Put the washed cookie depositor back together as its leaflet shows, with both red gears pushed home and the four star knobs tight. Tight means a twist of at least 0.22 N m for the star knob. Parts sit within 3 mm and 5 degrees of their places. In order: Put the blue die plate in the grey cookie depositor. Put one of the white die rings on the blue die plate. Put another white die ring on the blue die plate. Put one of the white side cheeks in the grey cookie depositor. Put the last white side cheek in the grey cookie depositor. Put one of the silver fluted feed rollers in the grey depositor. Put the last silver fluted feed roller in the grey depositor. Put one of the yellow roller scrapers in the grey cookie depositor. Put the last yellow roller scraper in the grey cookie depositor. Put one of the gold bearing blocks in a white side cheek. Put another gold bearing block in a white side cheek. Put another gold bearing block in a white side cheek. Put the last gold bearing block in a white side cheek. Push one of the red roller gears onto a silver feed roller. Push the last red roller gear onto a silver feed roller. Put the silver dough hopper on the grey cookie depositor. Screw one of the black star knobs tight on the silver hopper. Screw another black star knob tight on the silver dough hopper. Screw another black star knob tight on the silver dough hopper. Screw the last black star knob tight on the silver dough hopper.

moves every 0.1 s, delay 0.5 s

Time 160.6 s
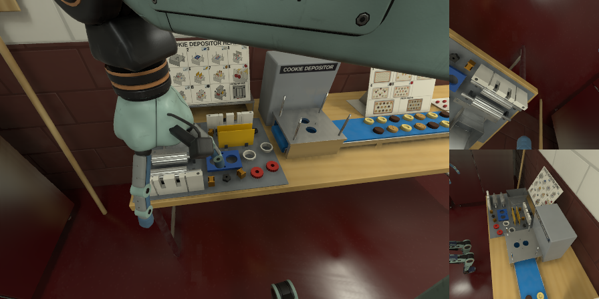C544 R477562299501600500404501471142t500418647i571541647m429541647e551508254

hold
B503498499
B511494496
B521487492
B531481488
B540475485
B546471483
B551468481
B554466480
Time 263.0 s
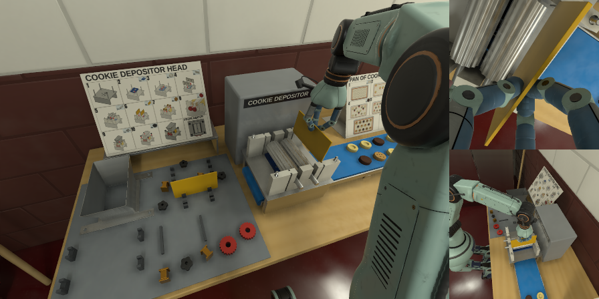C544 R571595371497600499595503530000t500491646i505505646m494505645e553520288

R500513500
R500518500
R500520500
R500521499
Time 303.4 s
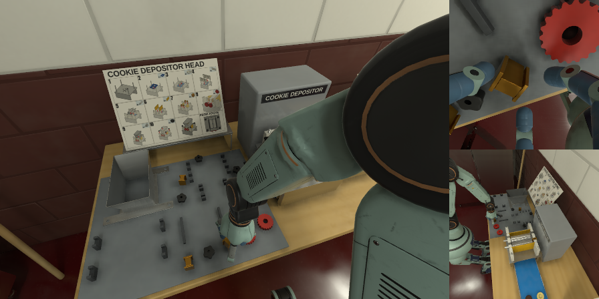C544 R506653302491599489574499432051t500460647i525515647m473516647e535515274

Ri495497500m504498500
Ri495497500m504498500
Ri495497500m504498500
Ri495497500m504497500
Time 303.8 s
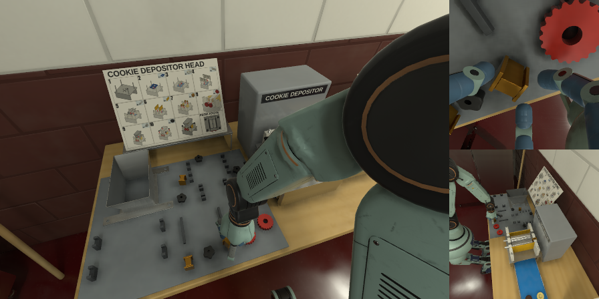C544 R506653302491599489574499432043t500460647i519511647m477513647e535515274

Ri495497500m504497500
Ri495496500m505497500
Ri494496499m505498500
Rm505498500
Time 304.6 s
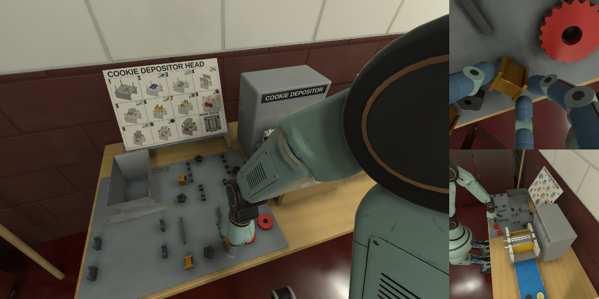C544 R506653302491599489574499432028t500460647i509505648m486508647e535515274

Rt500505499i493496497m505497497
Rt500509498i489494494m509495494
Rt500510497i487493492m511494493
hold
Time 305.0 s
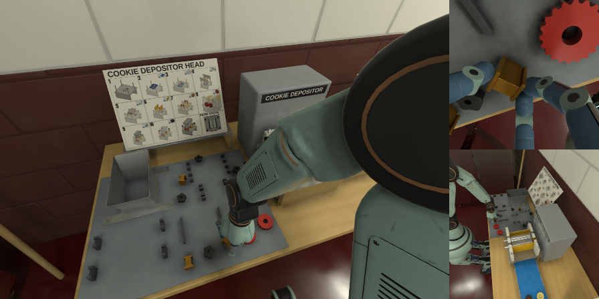C544 R506653302491599489574499432022t500460647i506504647m491505647e535515274

Rt500510498
Rm511494493
Rt500509498
hold
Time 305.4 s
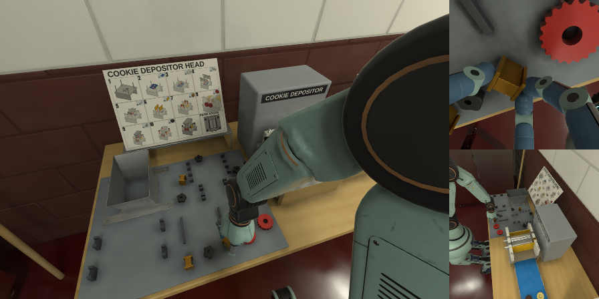C544 R506653302491599489574499432019t500461647i505503647m493504647e535515274

R500497500
R500486500
R500474501
R504470505
R509473511
R516474523501502500500
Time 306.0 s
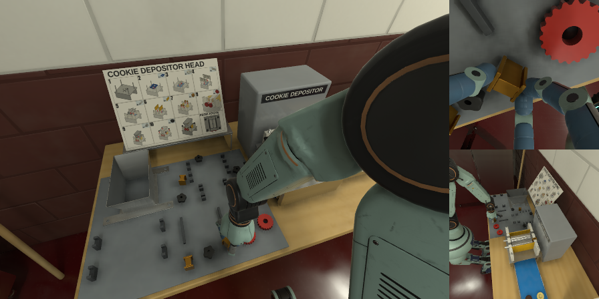C544 R506653302491599489574499432018t500462647i505503647m493503646e535515274

R523473533502504500500
R529471540502506500500
R531470543502507500500
R532469545503507500500
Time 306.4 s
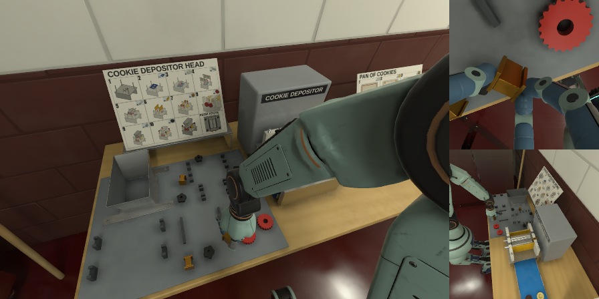C544 R506644303491599490574499432018t500462647i505503647m493503646e540512267

R532469545503507500500
R531470545503508500500
R531471547503509501500
R532473547504510501500
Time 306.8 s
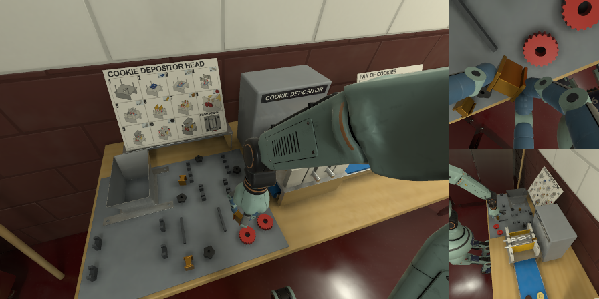C544 R516632316490599492570501428018t500462647i505503647m493503646e544510262

R532475548504510501500
R532477549504510501500
R533479550504510501500
R533483548504510502500
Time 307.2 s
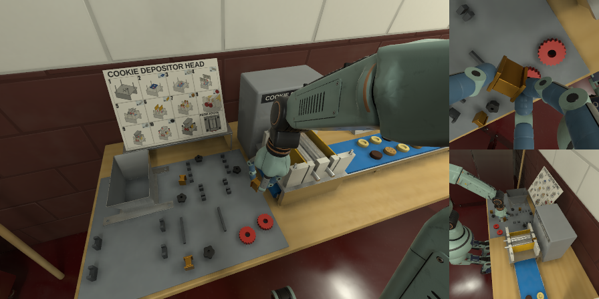C544 R529619335488599497561505421018t500462647i505503647m493503646e545510264

R533486548504510502500
R529491543503508502500
R525495537503507502500
R519499530503506501500
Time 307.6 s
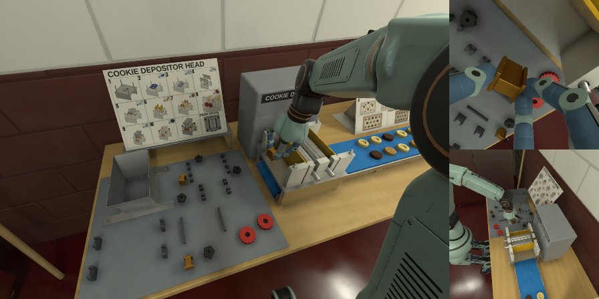C544 R543608357486599504549510413018t500462647i505503647m493503646e546513274

R512504523502504501500
R504508517502503500500
R499510512501501500500
R497506506
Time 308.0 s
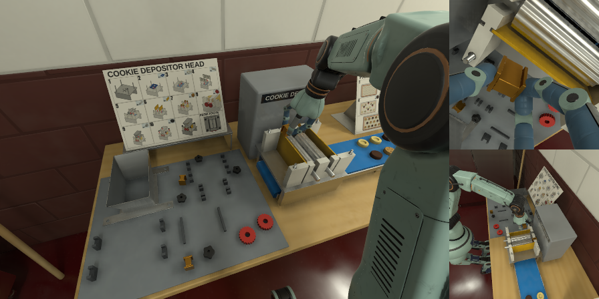C544 R556602377484598510536515408018t500462647i505503647m493503646e551520287

R499502501
hold
R500499500501500500500
hold
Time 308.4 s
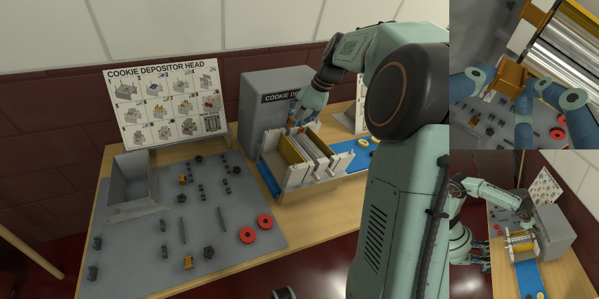C544 R562603388483598513529518406018t500462647i505503647m493503646e555525296

R500500500
R501501500500499500500
R501503500499498500500
R500504500
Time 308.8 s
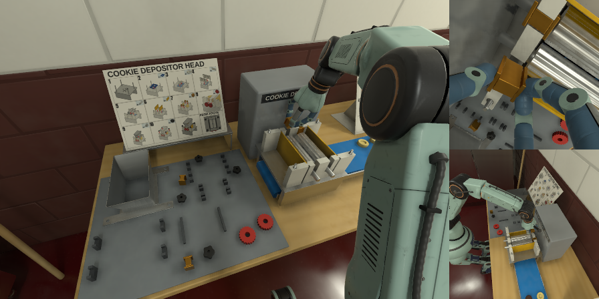C544 R562605389483598513529518406018t500462647i505503647m493503646e555526297

R500503500
R500503500
R500503500
R500504500
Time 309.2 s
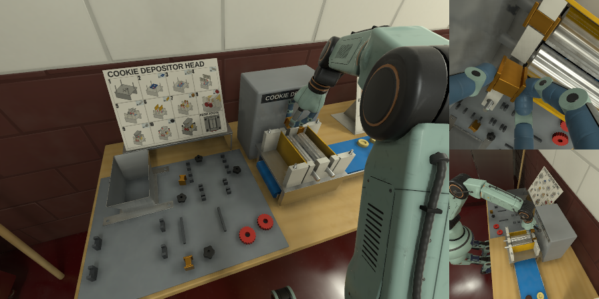C544 R562605389483598514530519406018t500462647i505503647m493503646e555526297

R500504500
R500504500
R500504500
hold
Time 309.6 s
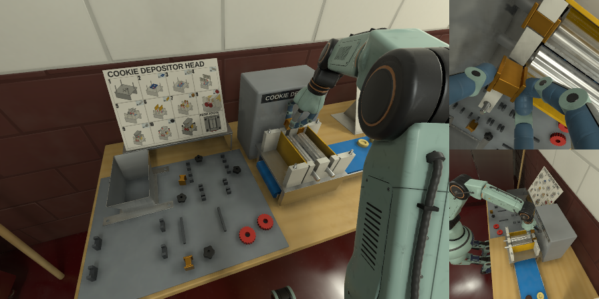C544 R562607390483598513531518407018t500462647i505503647m493503646e555527298

hold
hold
R500501501
R500503502501500501500
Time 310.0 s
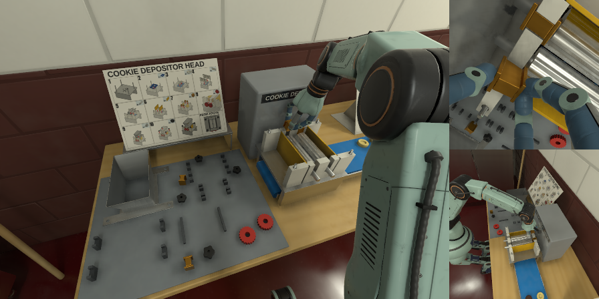C544 R562609390483598513531518407018t500462647i505503647m493503646e555527299

R500505502502500501500
R500506501502500501500
R499507501502500500500
R499508501
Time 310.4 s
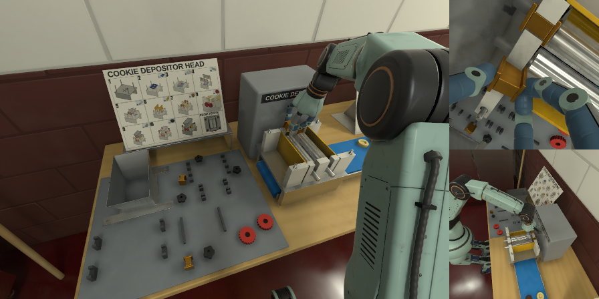C544 R562609390483598513531518407018t500462647i505503647m493503646e555527299

R499510501
R500511501i489493493
R500510501
R500508500
